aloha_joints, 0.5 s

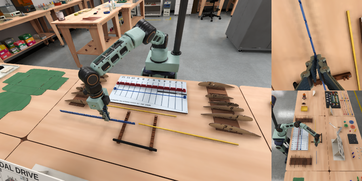R joints 6 58 -31 56 29 73 57, 645 -217 40, 1 4 -100, -100 0 -1, 3. Torso joints 411. Base. Camera 990 81 611, -70 -23 -68, -25 97 -7
[0.111, 1.004, -0.539, 0.980, 0.508, 1.274, 0.989, 0.02, 0.411, 0.000, 0.000, 0.000]

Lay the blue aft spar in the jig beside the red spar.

[-0.175, 0.668, -0.632, 1.533, 0.451, 1.090, 1.007, 0.00, 0.410, 0.000, 0.000, 0.000]
